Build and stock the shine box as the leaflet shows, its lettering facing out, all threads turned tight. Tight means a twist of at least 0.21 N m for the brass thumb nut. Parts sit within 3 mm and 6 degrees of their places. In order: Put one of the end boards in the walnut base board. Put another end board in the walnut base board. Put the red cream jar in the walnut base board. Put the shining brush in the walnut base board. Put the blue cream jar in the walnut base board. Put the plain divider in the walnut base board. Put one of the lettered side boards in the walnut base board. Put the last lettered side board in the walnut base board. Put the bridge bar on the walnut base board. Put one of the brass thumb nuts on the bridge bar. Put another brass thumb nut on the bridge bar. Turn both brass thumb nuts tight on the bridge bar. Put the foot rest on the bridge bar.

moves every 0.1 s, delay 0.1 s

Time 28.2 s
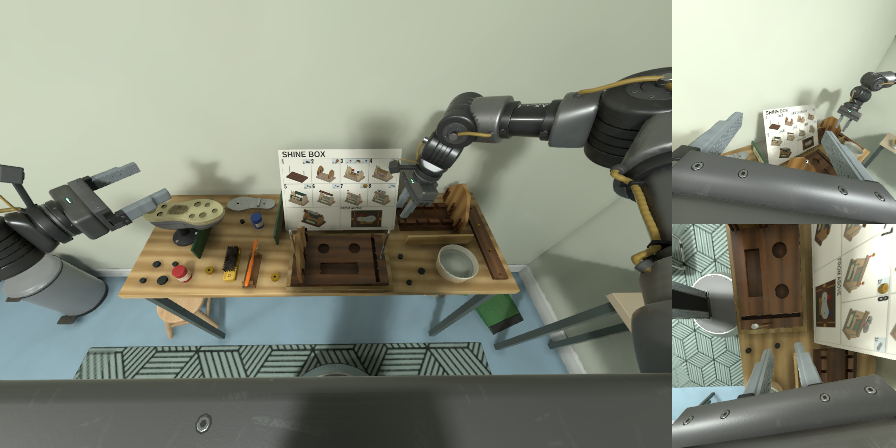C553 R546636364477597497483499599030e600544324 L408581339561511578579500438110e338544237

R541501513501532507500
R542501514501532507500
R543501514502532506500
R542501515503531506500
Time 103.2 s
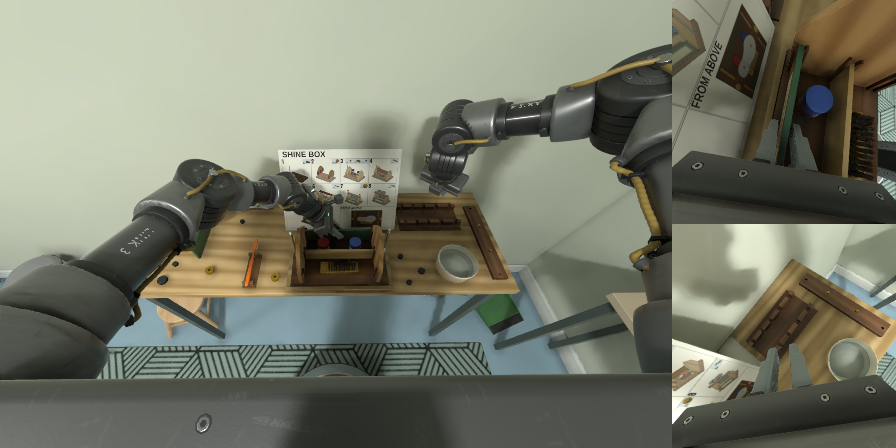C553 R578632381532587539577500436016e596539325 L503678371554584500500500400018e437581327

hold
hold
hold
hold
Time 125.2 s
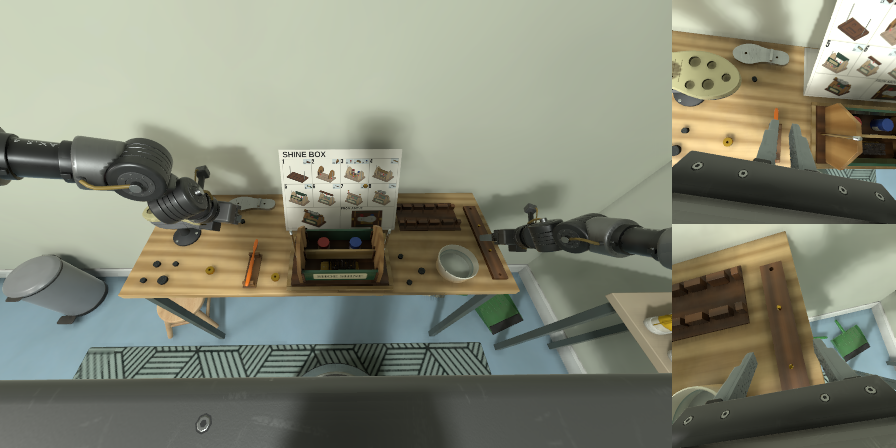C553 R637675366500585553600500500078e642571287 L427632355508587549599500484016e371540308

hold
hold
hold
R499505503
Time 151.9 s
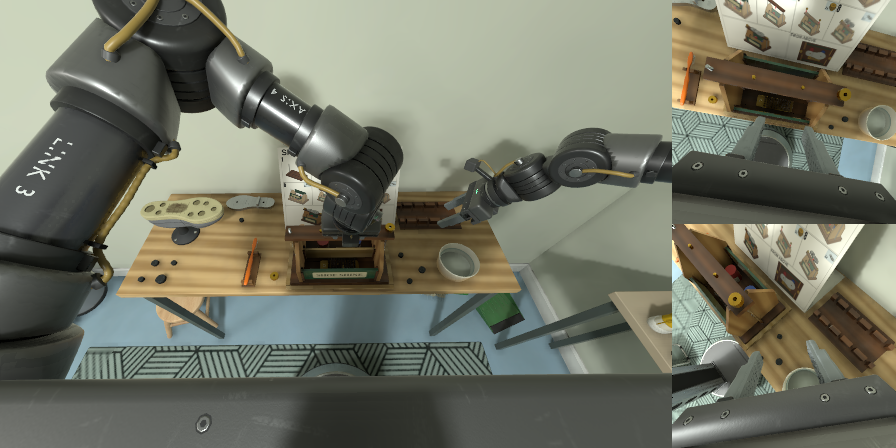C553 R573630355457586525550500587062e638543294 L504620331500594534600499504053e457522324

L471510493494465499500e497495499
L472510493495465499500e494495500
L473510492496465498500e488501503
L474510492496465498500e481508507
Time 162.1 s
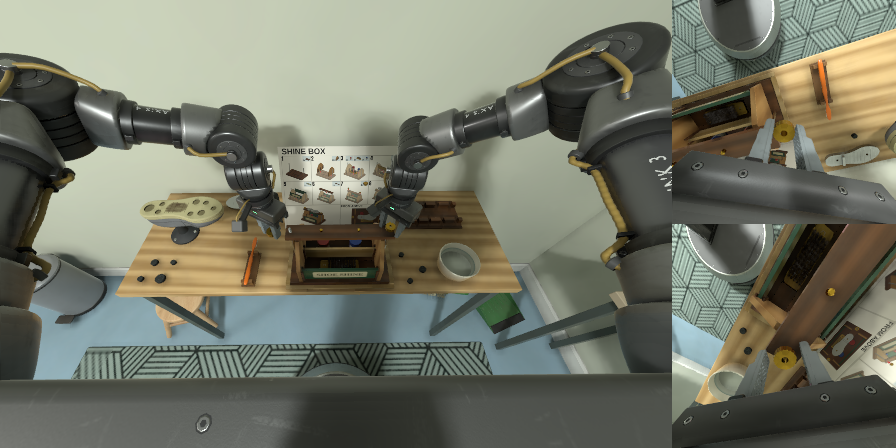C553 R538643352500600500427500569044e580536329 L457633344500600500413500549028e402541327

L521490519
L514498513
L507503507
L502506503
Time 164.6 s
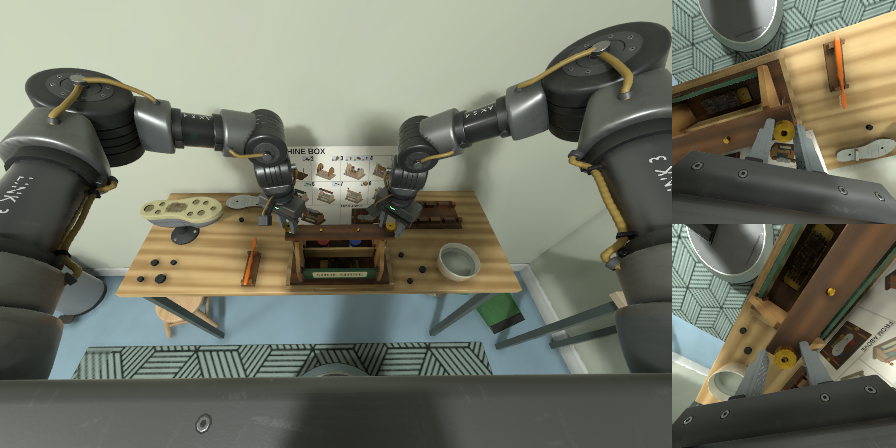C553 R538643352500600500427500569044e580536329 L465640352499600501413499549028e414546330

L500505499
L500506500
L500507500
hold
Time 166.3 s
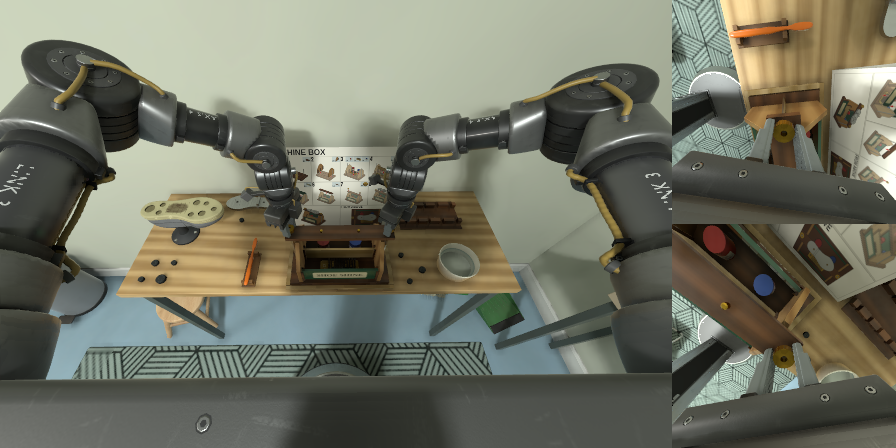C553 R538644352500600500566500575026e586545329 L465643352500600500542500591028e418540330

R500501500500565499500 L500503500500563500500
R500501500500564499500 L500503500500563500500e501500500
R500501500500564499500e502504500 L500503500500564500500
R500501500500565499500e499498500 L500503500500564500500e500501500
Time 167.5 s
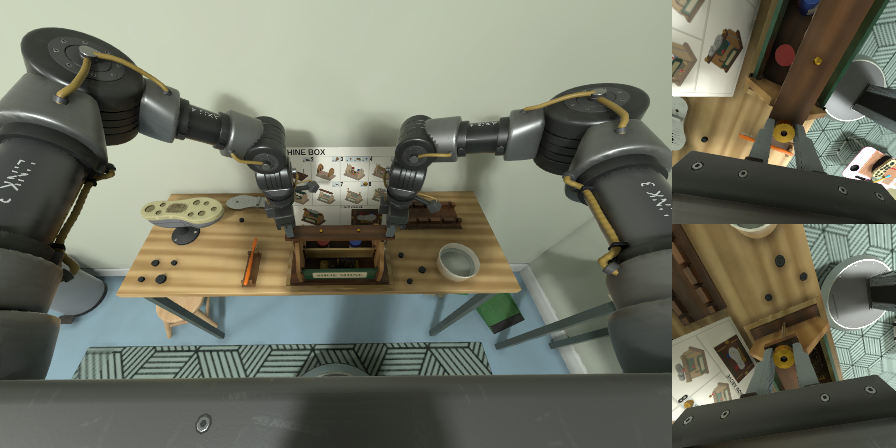C553 R538644352500600500475500403026e587551329 L465643352500600500510500400028e421537330

R500501500499564500500e501497500 L500503500500563500500e498502500
R500501500500564500500 L500503500500564500500
R500501500500561500500e502501500 L500503500500560500500
R500501500500541500500 L500503500500540500500
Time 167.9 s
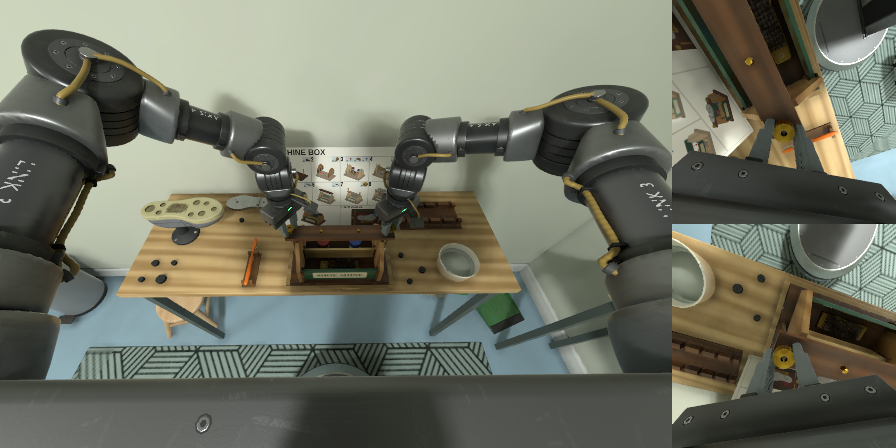C553 R538644352500600500410500457026e588551329 L465643352500600500431500428028e420538330

L500502500500517500500
L500502500500504500500
hold
hold
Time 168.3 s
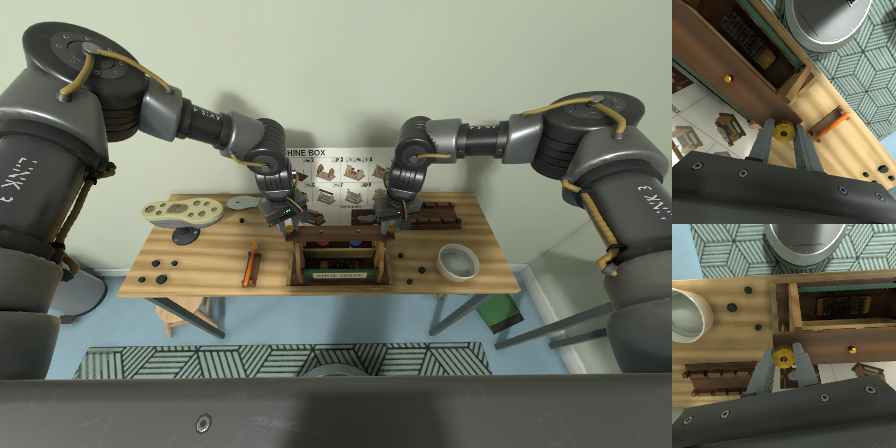C553 R538645352500600500402500481026e588553329 L465644352500600500415500447028e422536330

R500501500499476500511 L500505500500476500510
R500501500499451500500 L500507500500451500500
R500501500500437500500 L500508500500436500500
R500501500500436500500e497482501 L500505501500435500500
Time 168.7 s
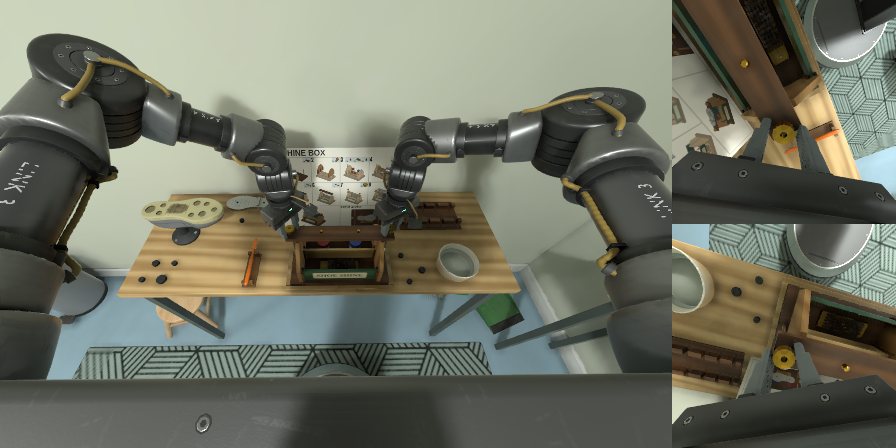C553 R538645352500600500418500443036e587552329 L465645352500600500444500417038e420538331

R500500500500436500500 L500501500500436500500
R500500499500435500500 L500500500500435500500
R500500499500435500500e496484500 L500501499500435500500
R500501500499435500500 L500501500500435500500
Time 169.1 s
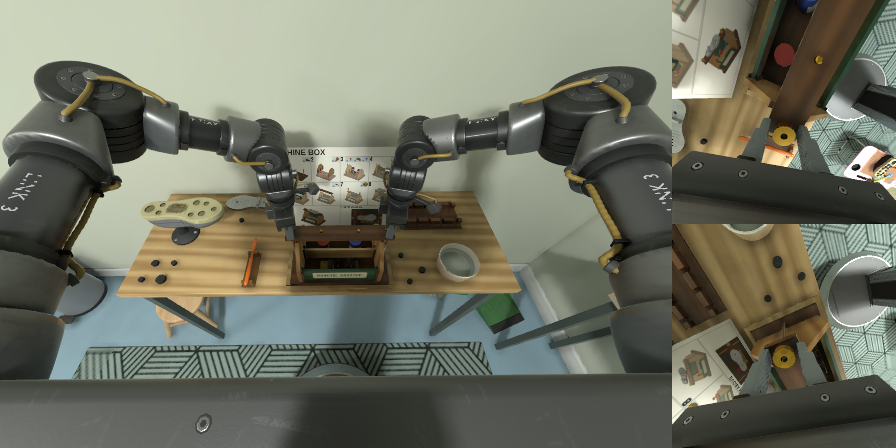C553 R538644352500600500493500400037e586546329 L465645352500600500530500405038e417545331

R500501501499436500500e493482500 L500501500500435500500
R500501500500436501500 L500501500500436500500
R500501500500436501500e500489499 L500502500500436501500e497506500
R500501499500435500500e500496500 L500501499500435501500e500498500
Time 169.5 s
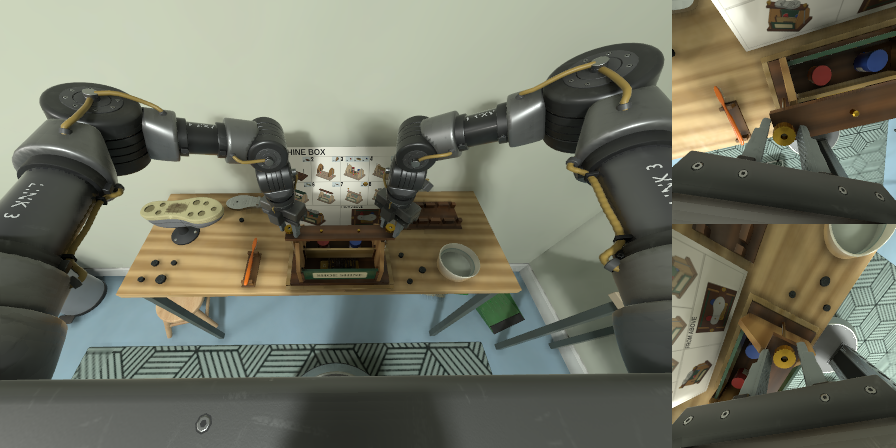C553 R538644352500600500573500432037e583541329 L465645352500600500593500464038e414551330

R500501500500436500500 L501500500500436500500
R500501500500436500500e499492499 L501501500500435500500e500496501
R500502500500435500500 L499502500500435500500
R500501500500436500500e501496499 L499501500500436500500e501494500
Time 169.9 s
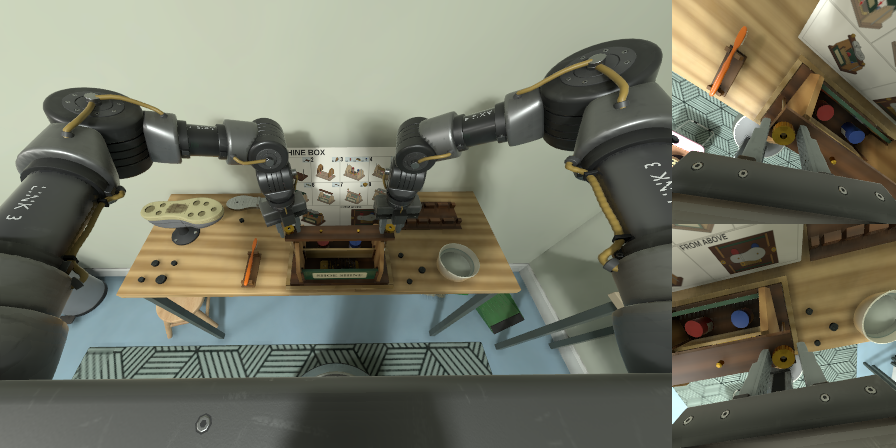C553 R538644352500600500599500514037e581539330 L465645352500600500586500550038e414552330

R500500500500436501500 L500501500500435500500
R500501500500436501500e504498499 L501501500500436501500e502495501
R501501500500435500500 L500501499500435501500e500498501
R500502500500435500500e501501500 L500500500500435500500e498496500
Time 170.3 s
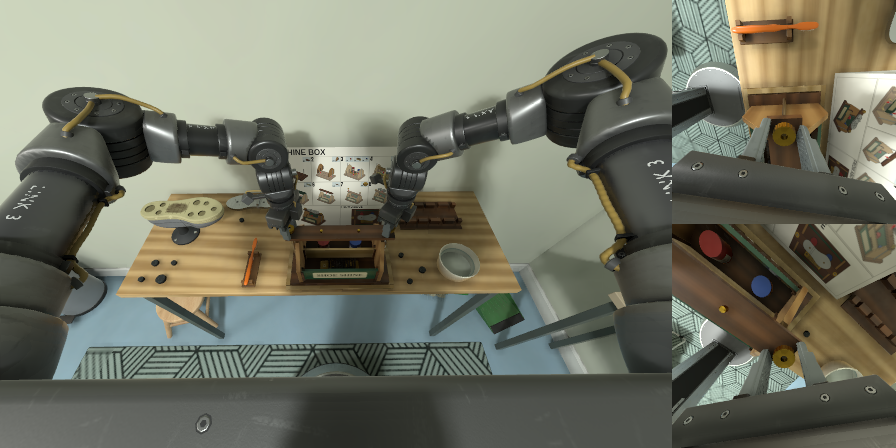C553 R538644352500600500561500579037e582538330 L465645352500600500527500596038e414552330

R500501500500435500500e502501500 L500501500500435500500e498497499
R499501500500435500500e505500499 L500501500500435500500e501497501
R500501500500436500500 L500501500500435500500e499497500
R500501500500444500463 L500501500500444500463
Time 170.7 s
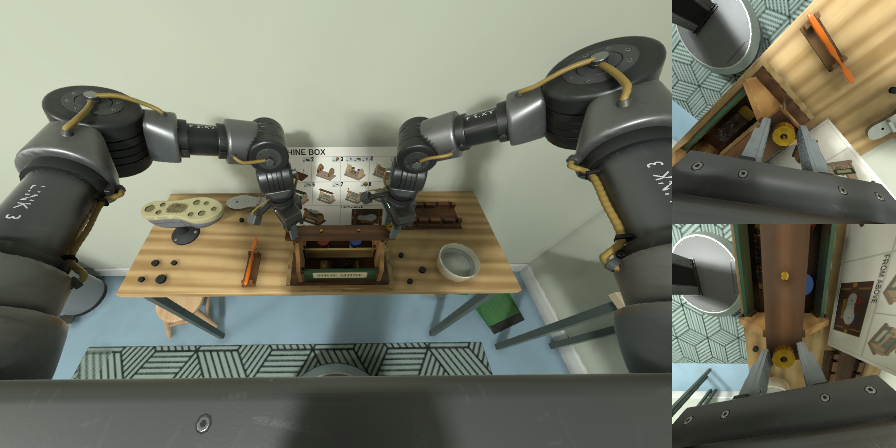C553 R538644352500600501465499594037e582539329 L465645352500600500433500574038e414552330

R500501499499485500500 L500501500500485500500e501494500
R500500500500531500500 L500501500500531500500
R500501500500558500500 L500501500500558500500
R500501500500565500500 L500501500500565500500
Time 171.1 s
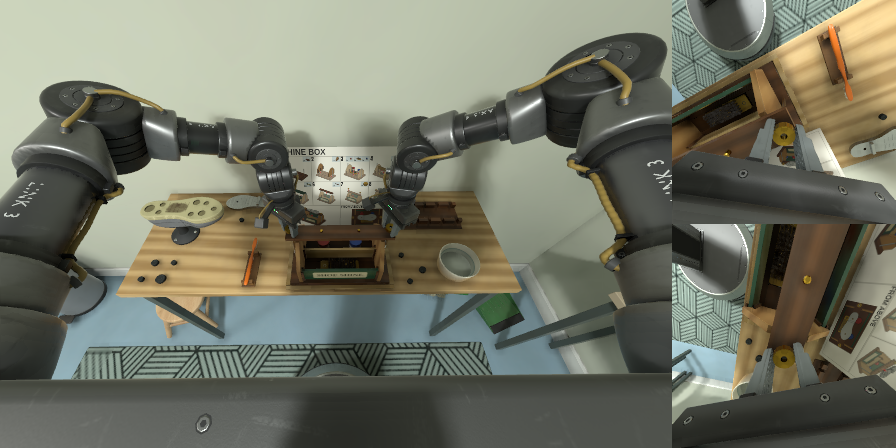C553 R538644352500600500452500588027e582538330 L465645352500600500422500563027e415550330

R500501500500565500500 L500501500500566500500e504481500
R500501500500565500500 L500501500500565500500
R500501500500566500500e507508499 L500501500500566500500
R500501500500565500500 L500501500500565500500
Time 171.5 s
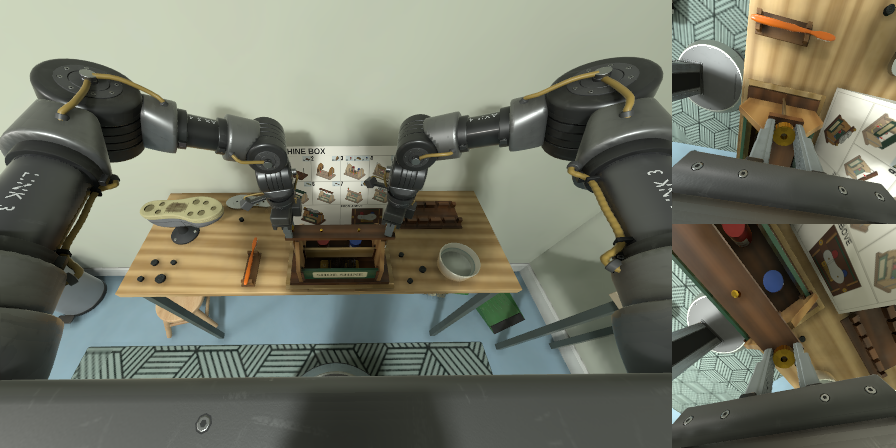C553 R538643352500600500548500588027e585544329 L465644352500600500511500599027e417544331

R500501500500565499500 L500501500500565500500e510483500
R500501500500565499500 L500501500500564500500
R500501500500565500500 L500500500500565500500e504488499
R500501500500565500500e502502500 L500500500500566500500e501493499
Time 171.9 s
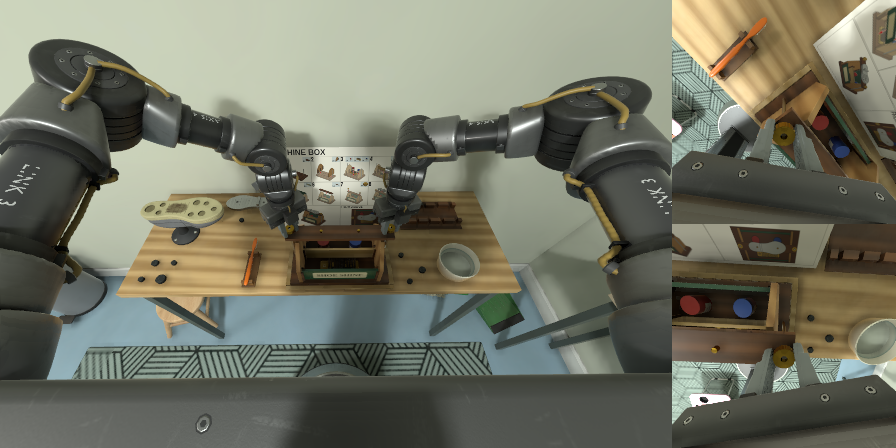C553 R538644352500600500599500517027e586549329 L465645352500600500584500554027e420540331

R500500500500565499500 L500500500500565500500e500498500
R500500500500566499500e499495500 L500500500500565500500e499498500
R500500500500566499500e500496500 L500500500500566500500e499499500
R500500500500565499500e500497500 L500500500500566500500e499499500
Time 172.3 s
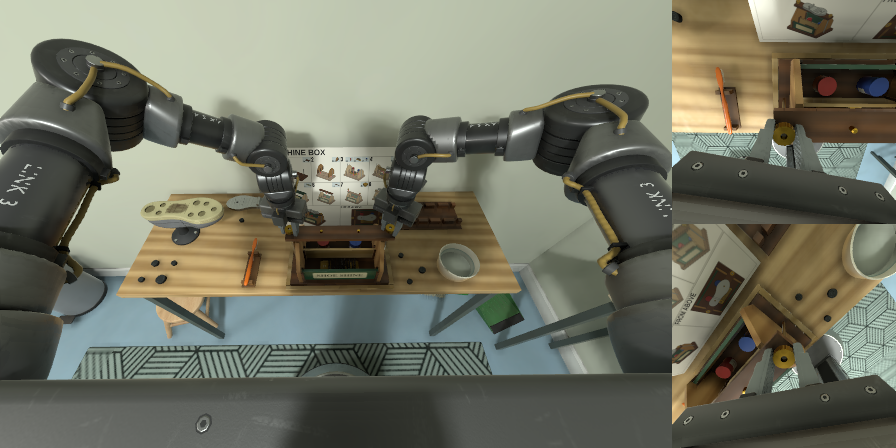C553 R538644352500600500575500434027e587551329 L465645352500600500595500468027e420540331

R500500500500565499500e499496500 L500500500500565500500
R500500500500566499500 L500500500500565500500e499495499
R500500500500565499500e500495501 L500500500500565500500
R500500500500564500500e500496500 L500500500500565500500e497497499
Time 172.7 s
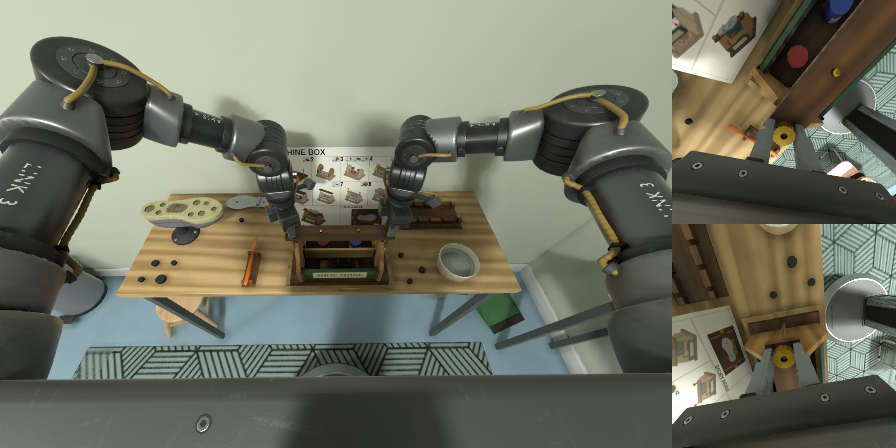C553 R538644352500600500494500400027e587551329 L465645352500600500533500406027e421539331

R500500500500565500500e499493500 L500500500500566500500e498498499
R500500500500566500500e500497500 L500500500500565500500e497497499
R500500500500565500500 L500500500500565500500
R500500500500560500500 L500500500500561500500
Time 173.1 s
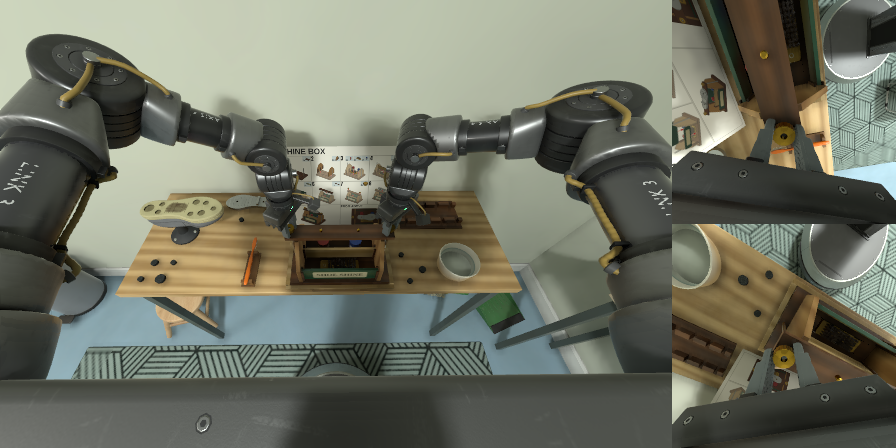C553 R538644352500600500419500442027e587550329 L465645352500600500447500415026e420539330

R500500500500540500500 L500500500500540500500
R500500500500518500500 L500500500500518500500
hold
hold
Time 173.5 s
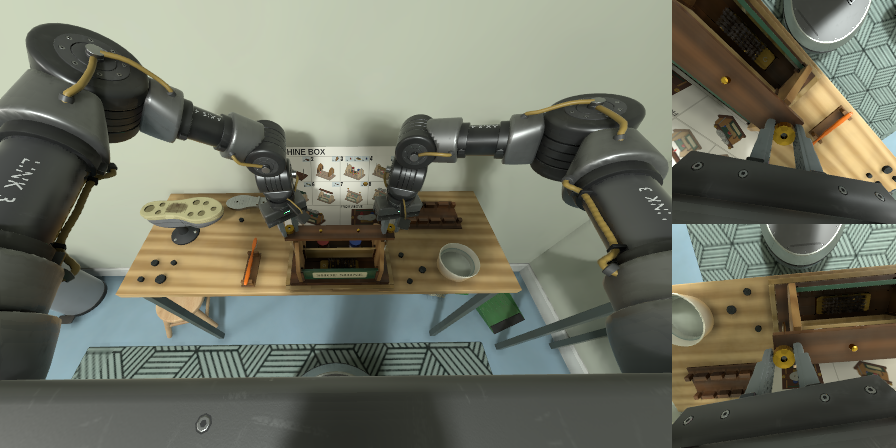C553 R538644352500600500401500485027e588554329 L465645352500600500414500449026e422536330

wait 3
L500499500
hold
hold
R500500500500475500510e498490501 L500499500500475500511
R500500500500450500500 L500499500500450500500
R500500500500437500500e494482501 L500499500500437500500
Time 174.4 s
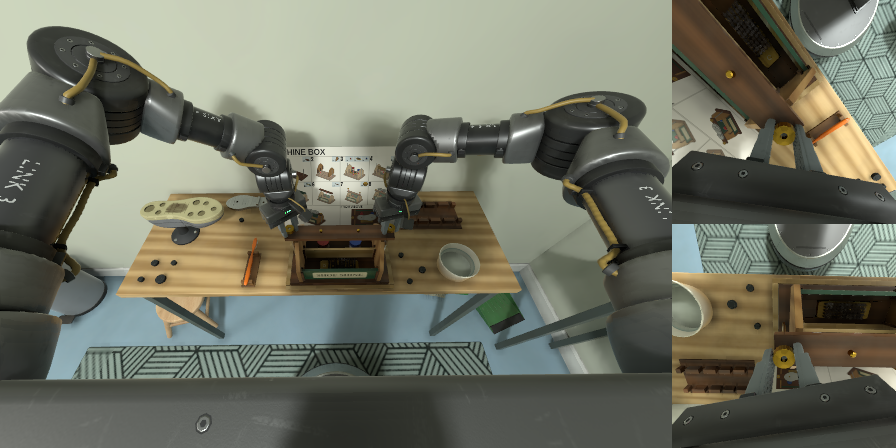C553 R538644352500600500406500465029e588553329 L465645352500600500427500432026e422537330

R500501499500435500500 L500500499500435500500
R500501499500435500500 L500501499500435500500
R500501500500435500500e495483501 L500501499500435500500
R500501500500435500500 L500502500500435500500
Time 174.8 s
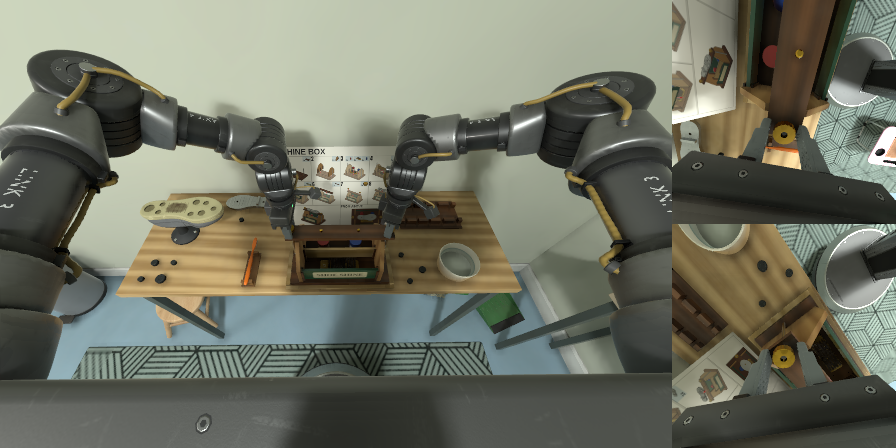C553 R538644352500600500468500405037e586548329 L465644352500600500507500400037e418542331

R500501500500436500500 L500502500500436500500
R500502499499435500500 L499502499500435500500
R500500500499435500500e494481499 L500501499500435500500
R500500500500435501500 L500501500500435500500e495509500
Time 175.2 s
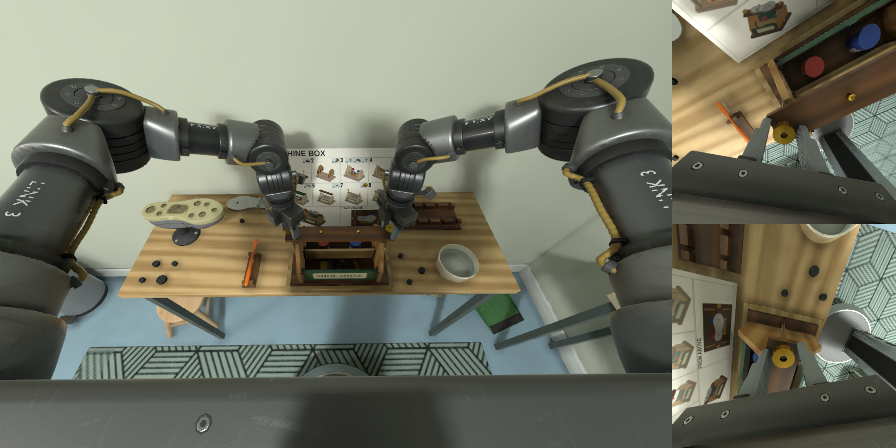C553 R538645352501600500554499416037e584544330 L465646352500600500582500443037e415549330

R500500500500435501500e497490499 L500501500500436500500e500500500
R500500500500435500500 L500500500500436501500
R501502500500435500500e501499499 L501501499500435500500e502497501
R500501500500436501500 L501501500500435500500e499496501
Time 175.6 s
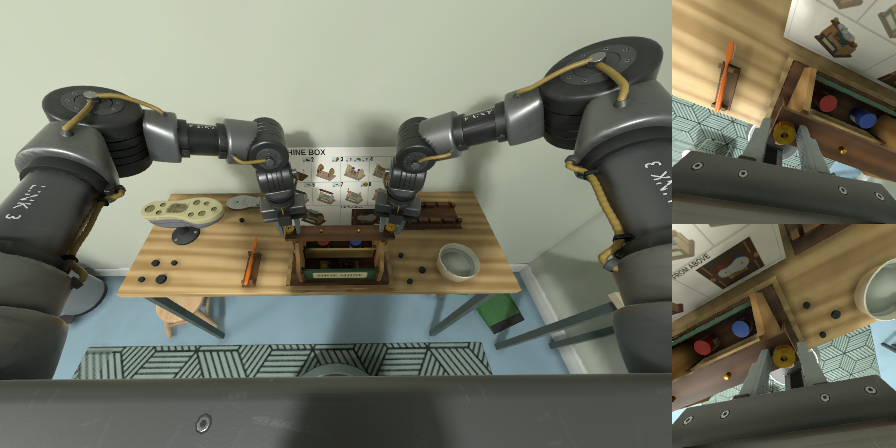C553 R538644352501600500599499490037e581539330 L465645351500600500596500528037e414552330

R500501500500436501500e503499499 L500501501500435500500e501494501
R500500500500435500500 L500501499500435500500e499499500
R500501500500435500500e502500500 L499501499500435500500e497499499
R500501499500435500500 L499501499500435500500e498499500
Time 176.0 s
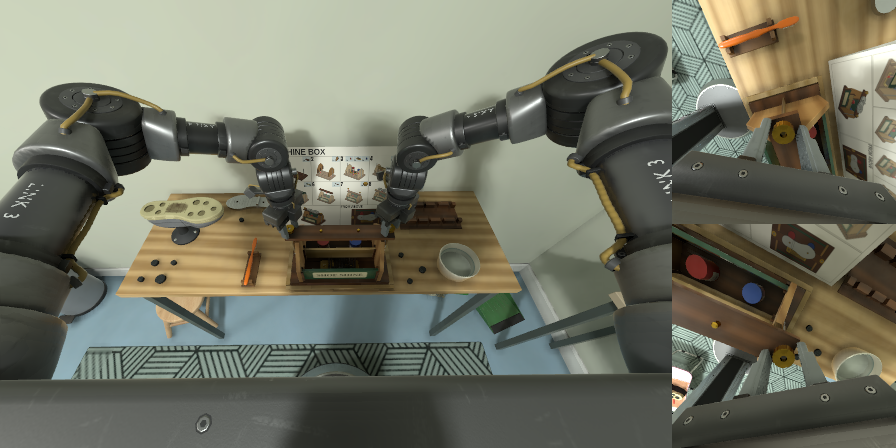C553 R538644352500600500571500571037e581538329 L465644352500600500538500592037e414551330

R500501500500435501500e504499499 L500501501500435500500e500499501
R500501500500435500500e502498499 L501501500500435500500e502496501
R500501500500436500500e504500499 L501501500500436500500e500497501
R500501500500435500500 L500500500500435500500e500494500
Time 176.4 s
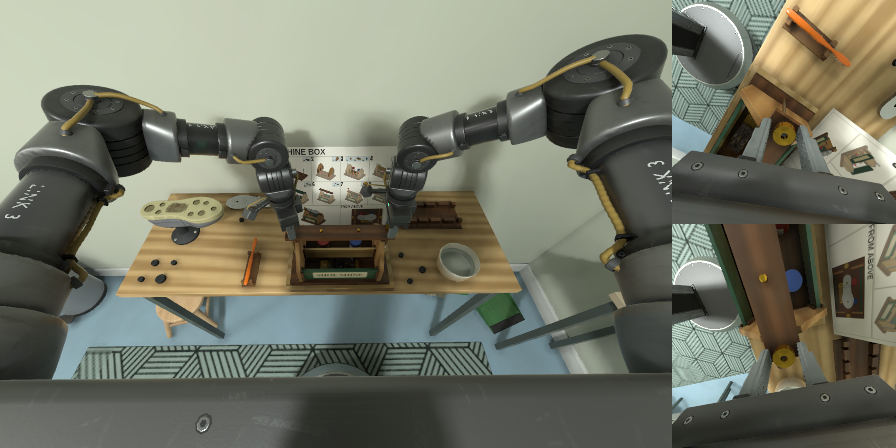C553 R538644352500600500489500599037e582539329 L465644352500600500452500588037e414551330

R500501499500443500463 L500501500500443500463
R500501500500484500500 L500501500500484500500e500494501
R500501500500531500500 L500502500500531499500
R501501500500558500500 L500501499500558500500
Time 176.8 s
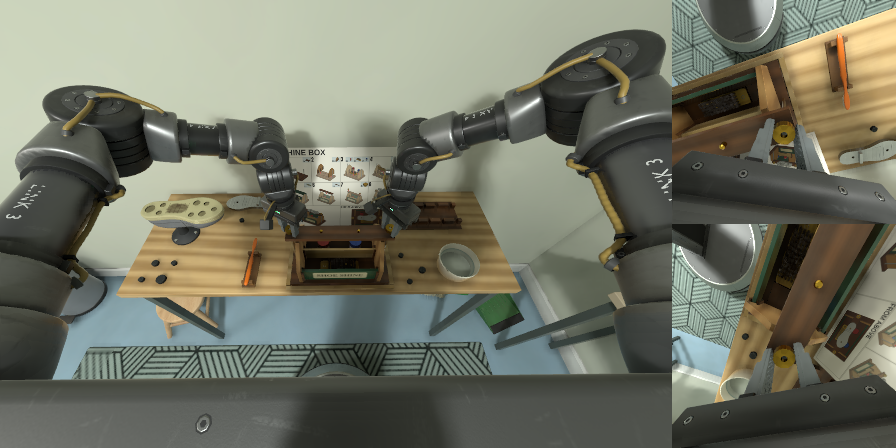C553 R538644352500600501439500580028e581538330 L465645352500600500414500550028e414552330

R501501500500565500500 L500501499500565500500e505483500
R501501500500566500500 L500501499500566500500
R501501500500566500500 L500501500500565500500
R501501500500566500500 L500501500500565500500e508482500
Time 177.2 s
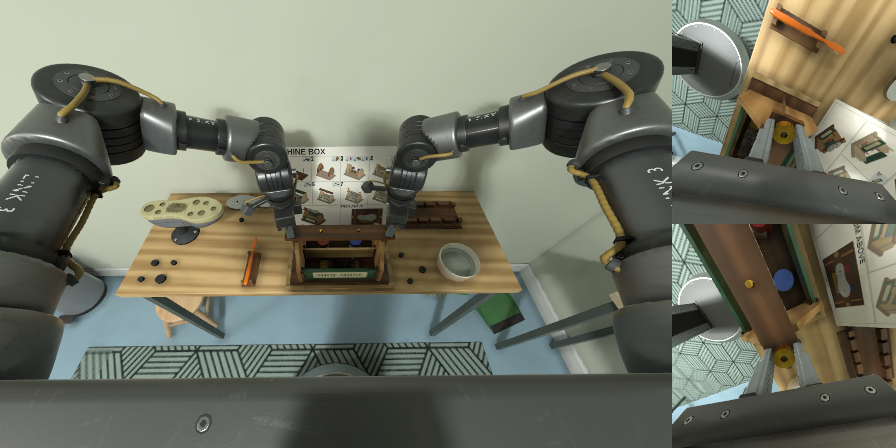C553 R538644352500600500529500596027e584542329 L465644352500600500490500600028e416546330

R501501500500565500500 L500501500500565500500
R500501500500565500500 L500501500500565500500
R500501499500565499500 L500501500500565500500
R500501499500565500500e503506499 L500501500500566500500e504489499
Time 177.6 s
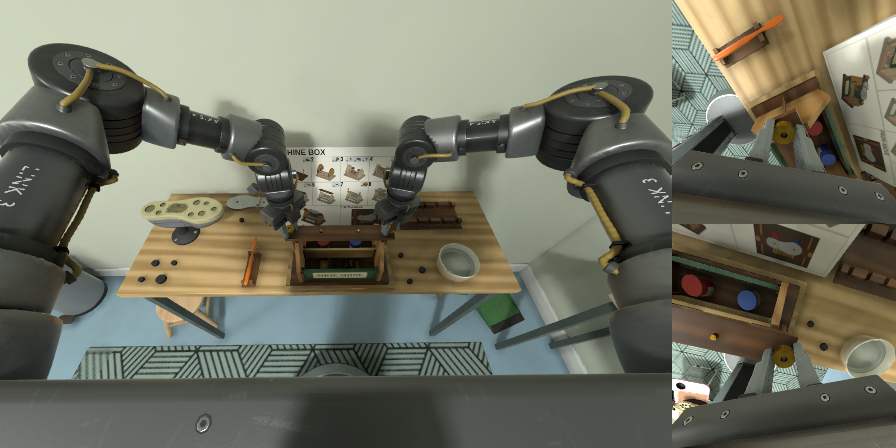C553 R538644352500600500588500547027e587549329 L465645352500600500563500577028e419541331

R500501499500565500500e499497501 L500501500500566500500e501494499
R500501499500565499500 L500501500500565500500e502498500
R500501499500565500500e499497499 L500501500500565500500e500500500
R500500499499564500500e501497500 L500501500500564500500
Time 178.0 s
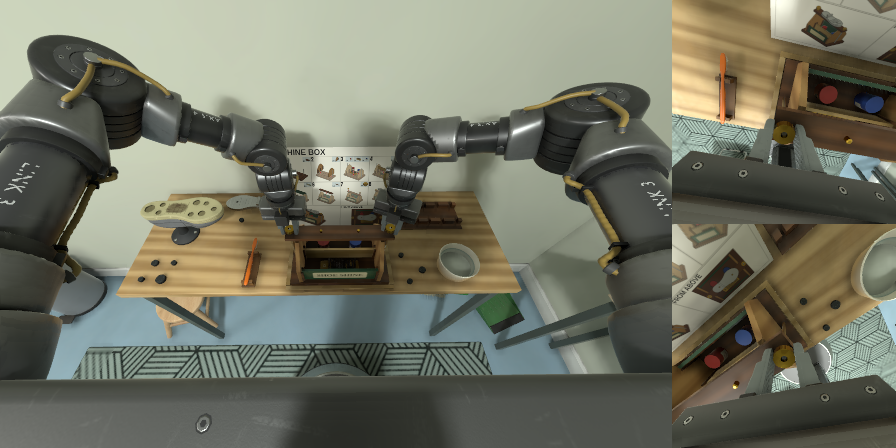C553 R538644352500600500587500450027e587551329 L465645351500600499599500487028e420539330

R500500499499565500500e499496500 L500501500500565500500e498496499
R500500499500565500500e501497499 L500501500500565500500e501498500
R500500499500565499500e500498500 L500501500500565500500e498500500
R500500500499565500500e499495499 L500500500500565500500e500499500
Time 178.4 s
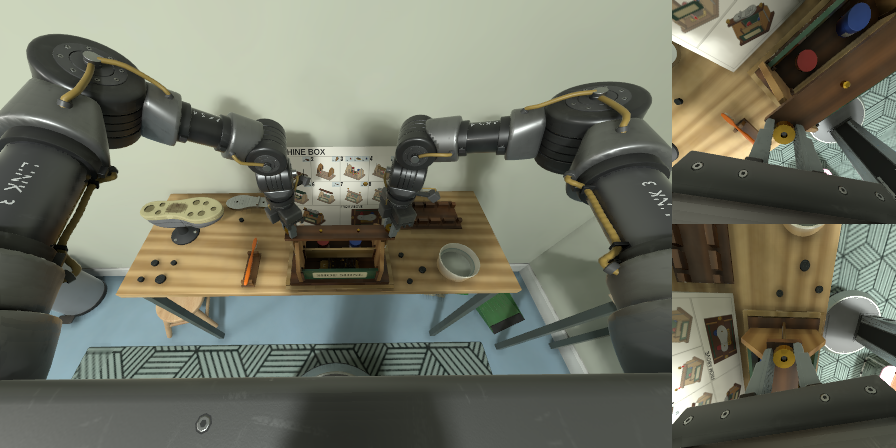C553 R538644352500600500515500401027e588550329 L465645351500600500552500415028e420539330

R499500500500564500500 L501500500500564500500e498496499
R499500500500565500500e499496500 L501500500500565500500e499494499
R500500500500565500500 L501500500500565499500e499494499
R500500500500565500500 L501500500500565499500
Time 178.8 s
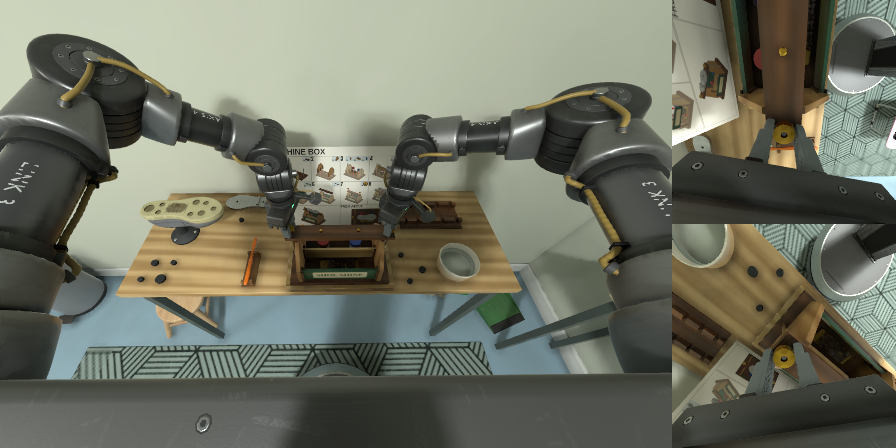C553 R538644352500600500433500426027e588551329 L465644352499600500466500406028e420539330

R500500500500561500500e504506499 L501500500500561500500
R500500500500540500500 L500500500500541500500
R500500500500517500500
L500500499500503500500
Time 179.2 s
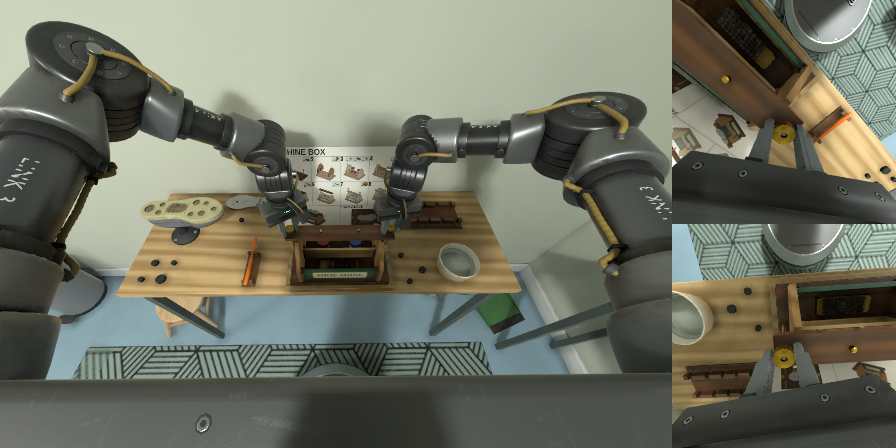C553 R538644352500600500401500485027e588553329 L465645352500600500414500449027e422536330

R500500500500501500500
hold
hold
R500500500500475500510 L500500500500475500510
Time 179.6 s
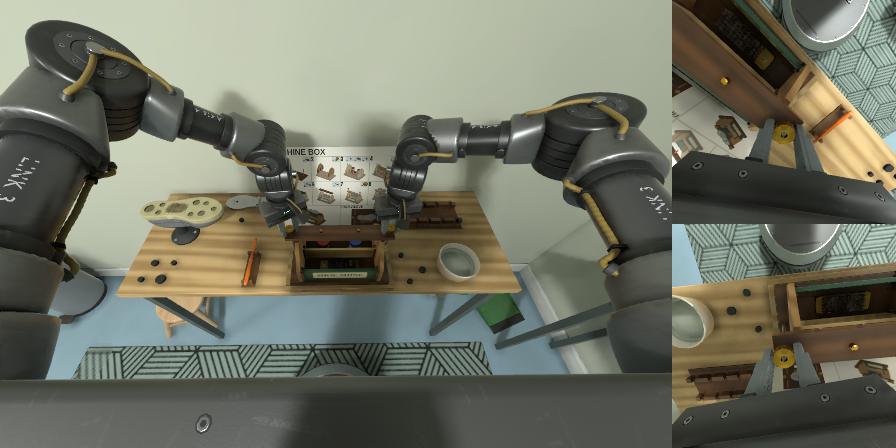C553 R538644352500600500401500487027e589553329 L465645352500600500414500450027e423536330

R500500500500450500500 L500500500500450500500
R500500500500436500500e495484501 L500500500500437500500
R500500500500435500500 L500501499500436500500
R500501500500435500500 L500502499500436500500
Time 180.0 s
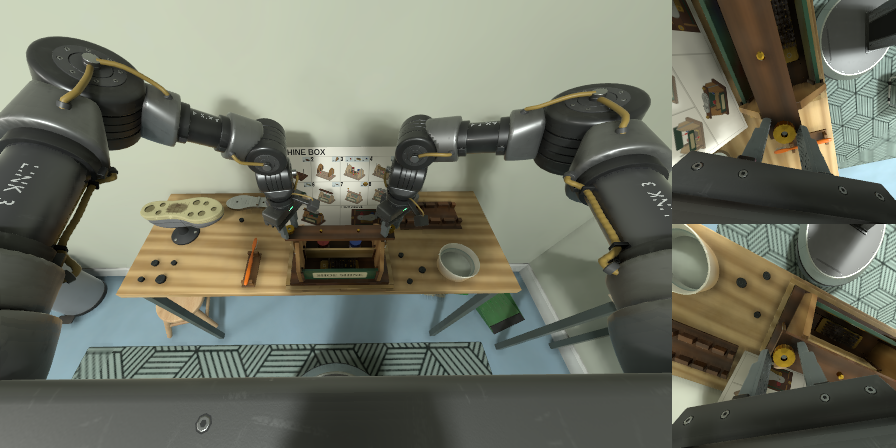C553 R538644352500600500430500429037e588551329 L465645352500600500462500408037e420539330

R500501500500435500500e494483501 L500502499500435500500
R500501500500436500500 L500501501500435500500
R500501500500436500500 L500501500500435500500
R500502499499435500500 L500501500500435500500
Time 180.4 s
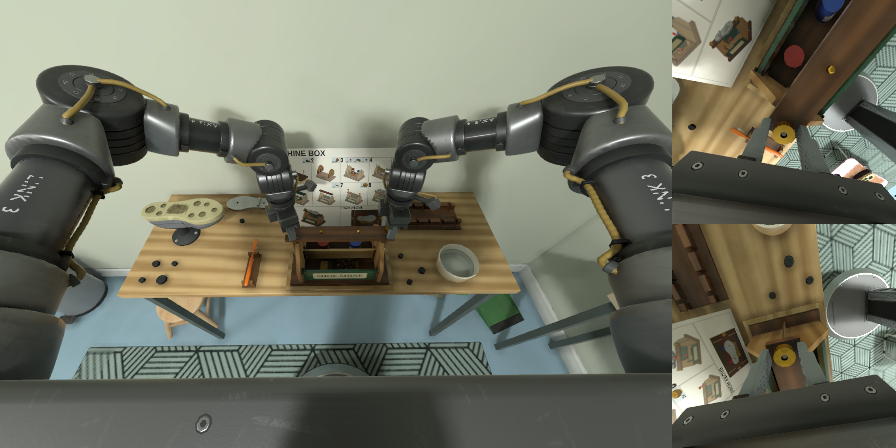C553 R538645352500600500511500401037e585546329 L465646352500600500548500412037e417546331

R500501500500435500500e492484500 L500501500500436500500
R500500500500435501500 L500501500500435501500
R500500500500436501500e497489499 L500501499500436501500e499502500
R500500500500436500500 L500501499500436500500e499496500
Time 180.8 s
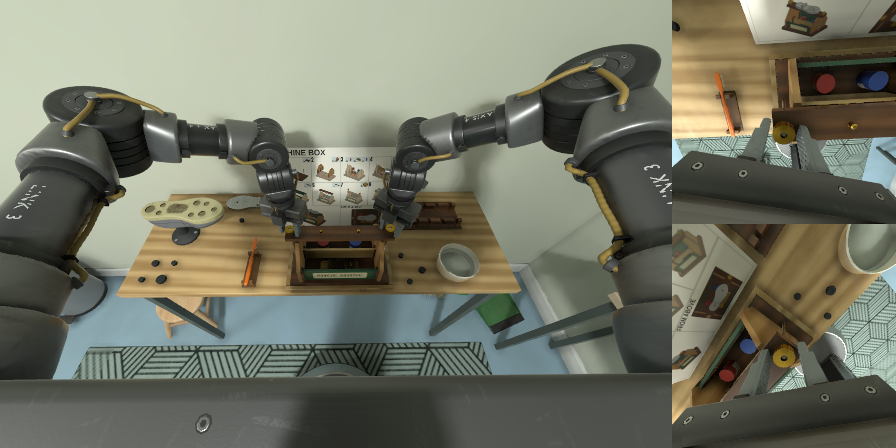C553 R538644352500600500584500446037e582541330 L465645352500600500599500483037e414552330

R501501499500435500500e499495499 L500501500500435500500e500497501
R500501500500435500500 L500500500500435500500e499497500
R500502500500435500500e503500499 L500501500500435500500e501498501
R500500500500435501500 L500500500500435500500e499496500
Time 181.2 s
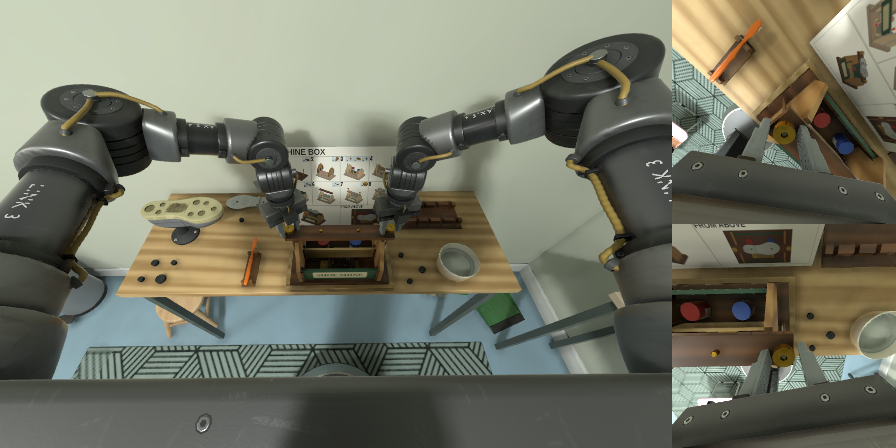C553 R538644352500600500598500521037e581539330 L465645352500600500582500557037e414551330

R501502499500436501500e504500499 L500502500500435500500e499500500
R500501500500435500500e502497499 L500501500500435500500e501496501
R500501500500435500500e501501500 L500501500500435500500
R500500501500436500500e500498500 L500500500500436500500e500495500
